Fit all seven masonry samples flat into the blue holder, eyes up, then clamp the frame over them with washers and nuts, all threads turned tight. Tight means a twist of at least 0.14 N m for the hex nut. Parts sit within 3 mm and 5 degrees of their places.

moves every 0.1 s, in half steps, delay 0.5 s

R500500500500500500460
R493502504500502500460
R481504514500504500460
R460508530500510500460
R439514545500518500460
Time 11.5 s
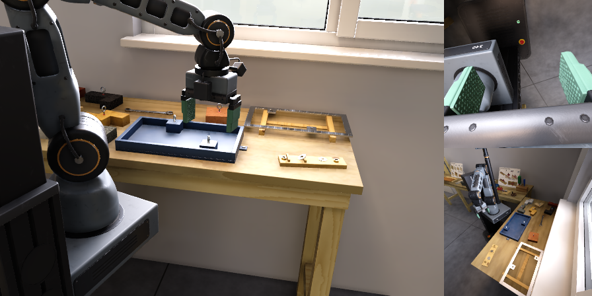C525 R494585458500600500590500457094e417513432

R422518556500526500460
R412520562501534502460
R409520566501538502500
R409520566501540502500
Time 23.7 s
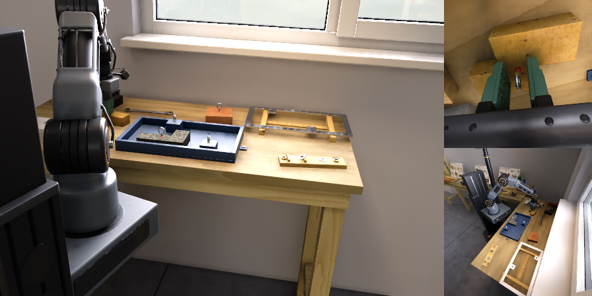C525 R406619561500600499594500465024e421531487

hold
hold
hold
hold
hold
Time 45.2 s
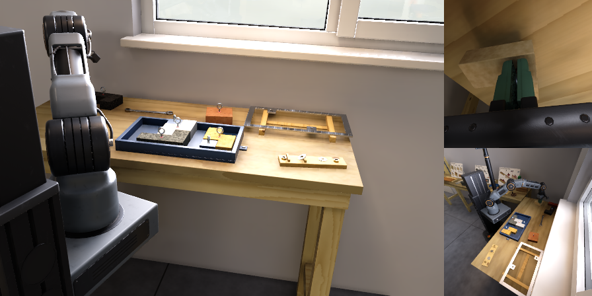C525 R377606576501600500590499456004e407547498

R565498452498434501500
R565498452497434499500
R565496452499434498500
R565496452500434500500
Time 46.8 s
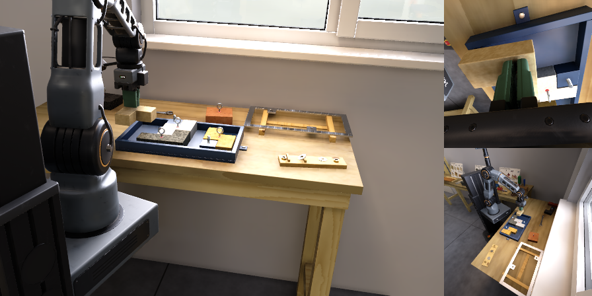C525 R437603531500600500518500598004e432514456

hold
R500498500499498498500
R500500500
R500504500
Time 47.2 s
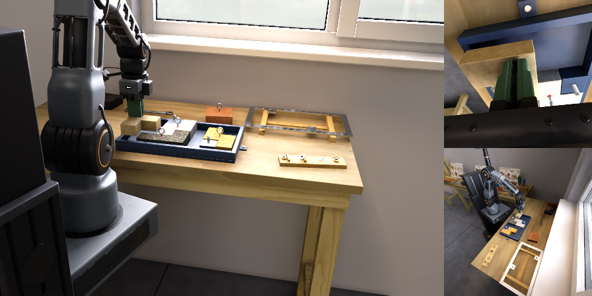C525 R438608530500600500516500599004e432515458

R500508500
R500508500
R499508498
R499508498
R500508500
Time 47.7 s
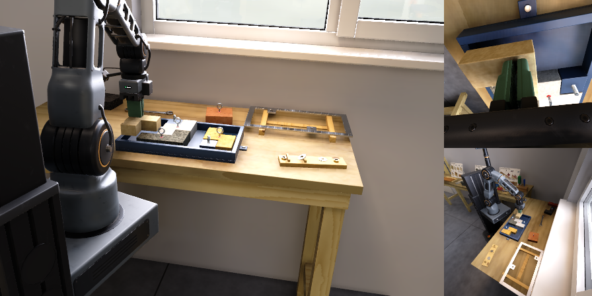C525 R438609530500600500515500599004e432515458

R500508500
R500508500
R500508500
R500508500
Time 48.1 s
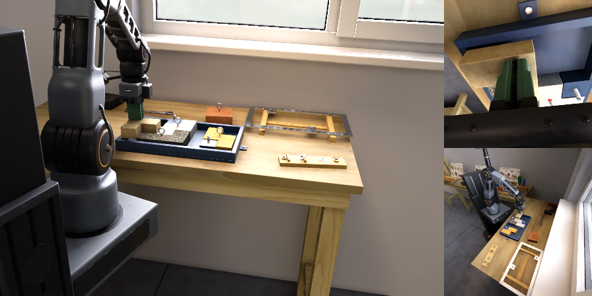C525 R438611530500600499515500599004e432515459

R502508499
R502508499
R500508500
R500508500
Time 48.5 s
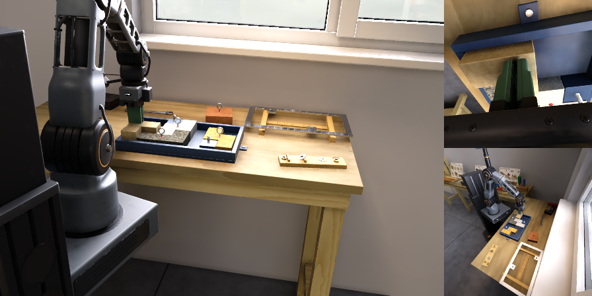C525 R438613530500600500515500599004e432516461

R500506500
R500504500
R500504500500500500520
hold
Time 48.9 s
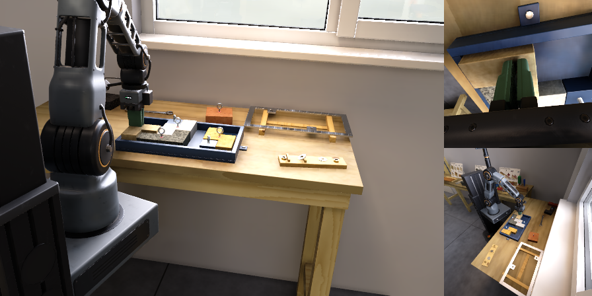C525 R438616530500600500515500599004e432516462

hold
hold
hold
hold
